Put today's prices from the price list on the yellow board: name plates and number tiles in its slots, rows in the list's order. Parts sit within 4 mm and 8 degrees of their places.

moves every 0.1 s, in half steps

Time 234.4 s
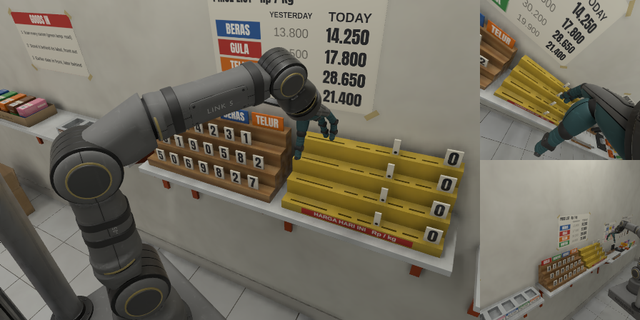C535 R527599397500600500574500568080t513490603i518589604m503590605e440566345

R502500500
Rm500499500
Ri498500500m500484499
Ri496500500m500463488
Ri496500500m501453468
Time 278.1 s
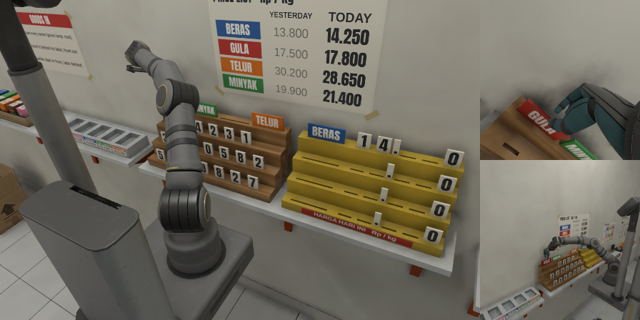C535 R428625535504600506556493582006t512526604i513553605m505537562e453589441

R502502500
R502500500
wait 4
R502498498
R504496496
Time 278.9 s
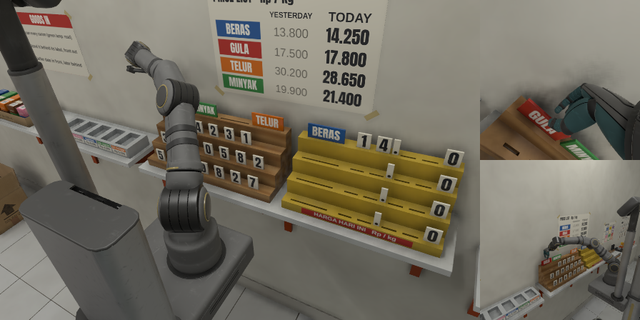C535 R428625535504600506556493582006t512526604i513553605m505537562e453589441

hold
hold
hold
R502516500t500503500i500499500
R502528498t500505500i500497500
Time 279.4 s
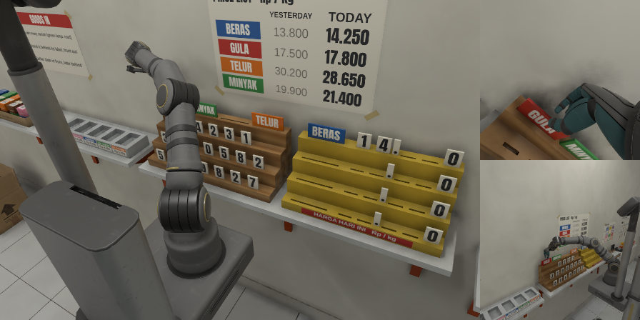C535 R428625535504600506556493582006t512526604i513553605m505537562e453588441

R504530498
R504520498t500504500i500497500
R504512500t500504500i500497500
Rt500504500i500497500
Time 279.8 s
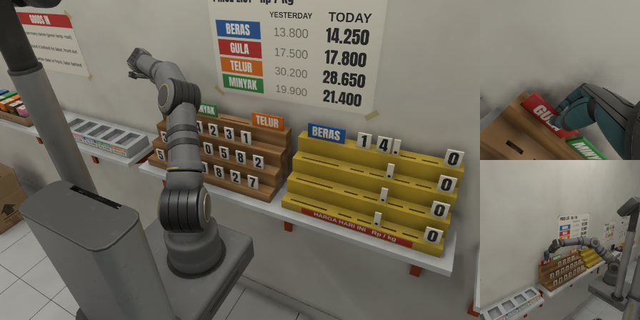C535 R428630535504600506556493582000t512532604i513549605m505537562e454588441

Rt500504500i500496500
Rt500501500i500499500
R502500498t500501499m500499499
Ri500499499
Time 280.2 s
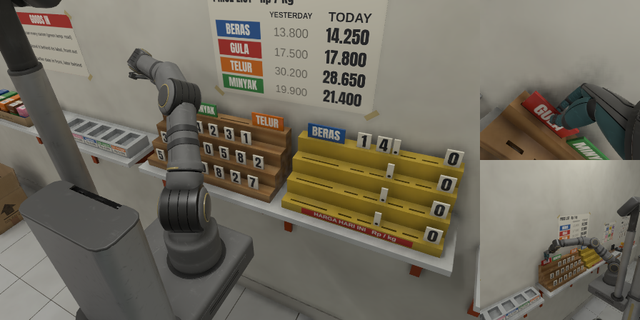C535 R429630535504600506556493582000t512533605i513548606m505537561e454588441

Rt501503499i501497499m500500498
R502496498
R502484498
R502472498
R500460498
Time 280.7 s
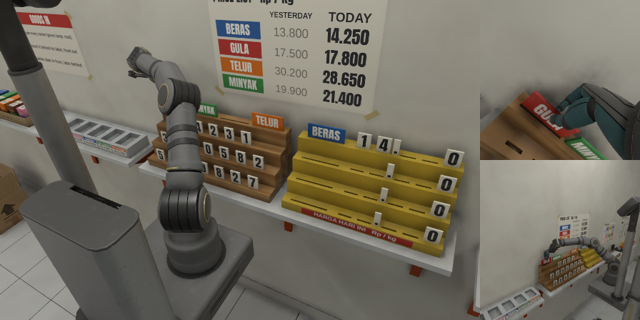C535 R429628535504600506557493582000t513533604i514548605m505537560e454588441

R499456492
R498452474e507484486
R503452454e518468469
R530460436
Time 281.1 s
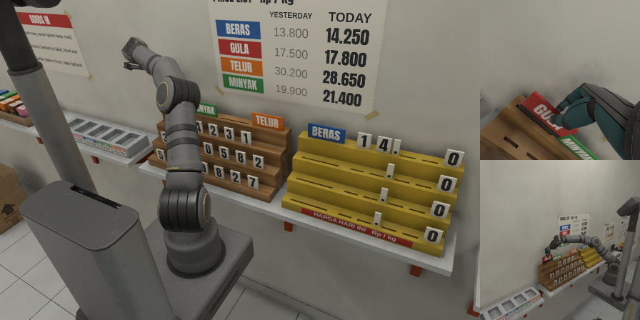C535 R428621532504600506556493582000t513533604i514548605m505537560e455585438

R561472428
R585486422
R597498422
R603504423
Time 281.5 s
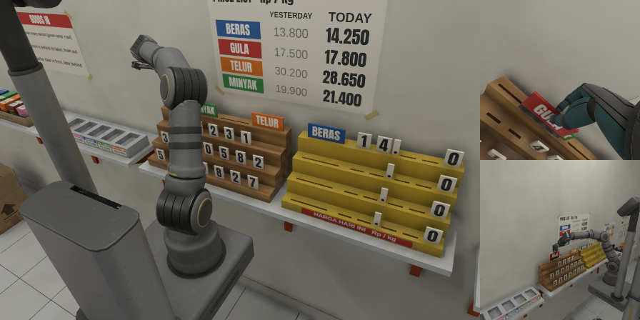C535 R441617517504600507556492582000t513533604i514548605m505537560e462573420

R605506423
R603508423
R603508425
R605506425498502500500
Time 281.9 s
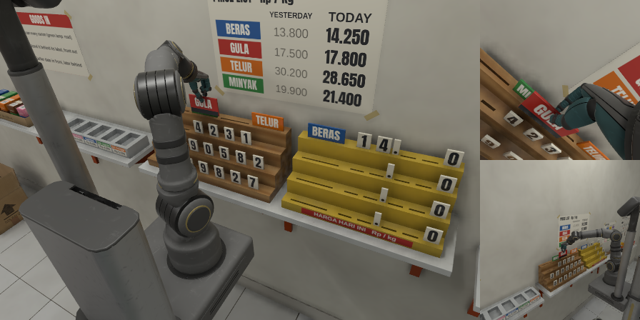C535 R460618503504600506556493582000t513533604i514548605m505537560e453567399

R605504425
R605504425
R605506427
R605506427
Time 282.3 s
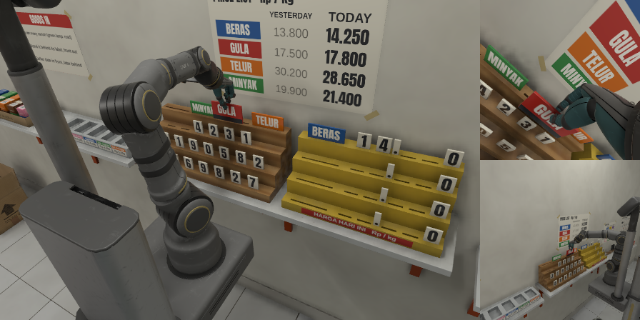C535 R480619489504600506557493582000t513533604i514548605m505537560e444568388

R605506425
R603506425
R603508425
R603508425
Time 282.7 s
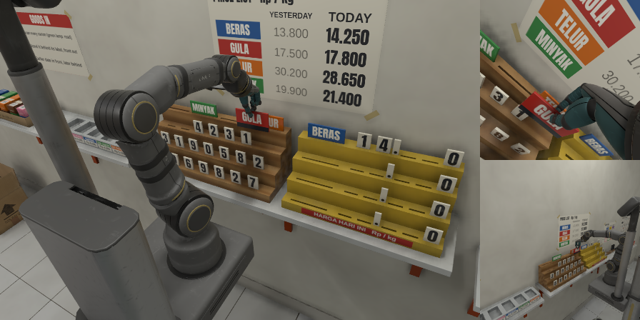C535 R496620477503600506557493582000t513533604i514548605m505537560e443568383

R605508425
R605508427500500498500
R605508427
R605508429
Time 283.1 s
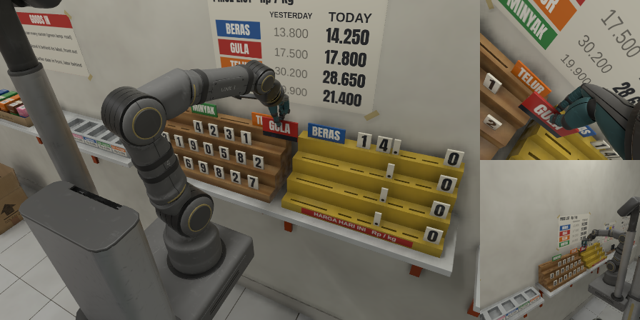C535 R518622461504600506557493582000t513533604i514548605m505537560e447568382

R607510435
R604516451
R594522470
R572532497
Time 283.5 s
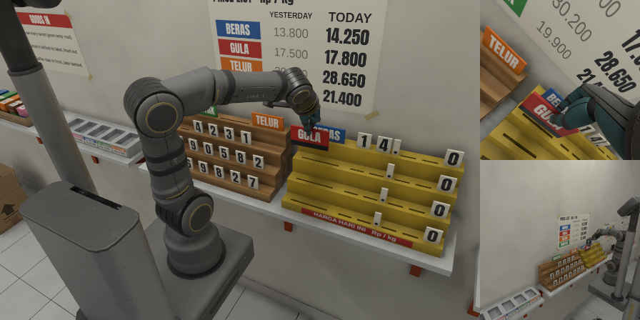C535 R537625451504600506557493582000t513533604i514548605m505537560e456566388

R549538515500502500500
R525538520
R511530513
R502522504
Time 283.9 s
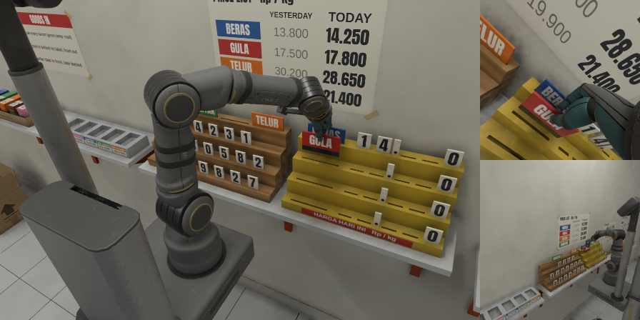C535 R544632454504600506557493582000t513533604i514548605m505537560e462567394

R502514502
hold
hold
R500500500
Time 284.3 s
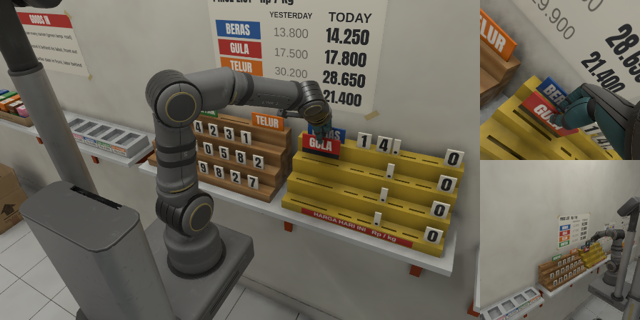C535 R544633454504600506557493582000t513533604i514548605m505537560e462567394

hold
hold
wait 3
R500500502
hold
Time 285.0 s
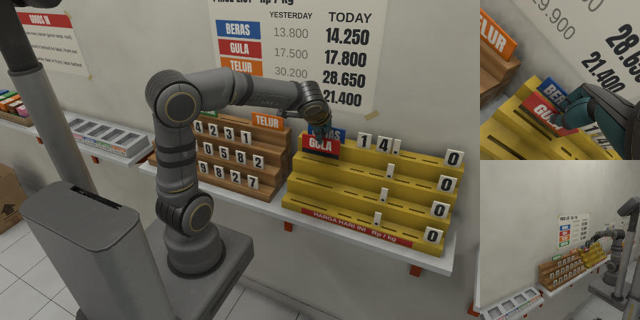C535 R543633454504600506557493582000t513533604i514548605m505537560e462567394

hold
hold
R502512498
R500522496
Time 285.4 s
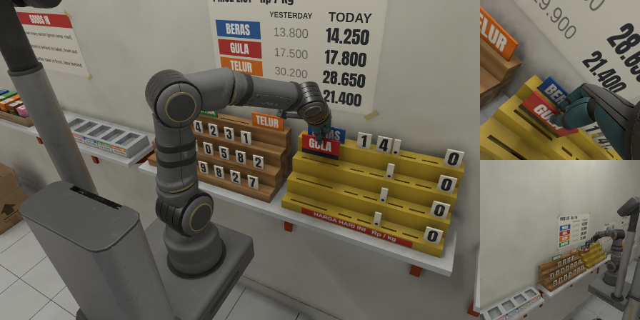C535 R543634454504600506557493582000t513533604i514548605m505537560e462567394

R500528498500502500500
R500526500
R502522500
R502516500
